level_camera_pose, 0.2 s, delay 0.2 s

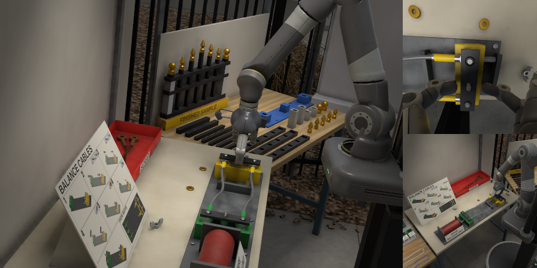R 238 829 1881, 1 100 2, 16 -2 99, 44, tips 0 -35 158, 30 122 159, 0 32 160, -30 125 157. Camera 1751, 5 38 93, 99 -13 0
R559707720501600502516498599044t500500500i500500500m500500500r500500500

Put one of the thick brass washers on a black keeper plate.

R557701721501600502516498599044i500504497
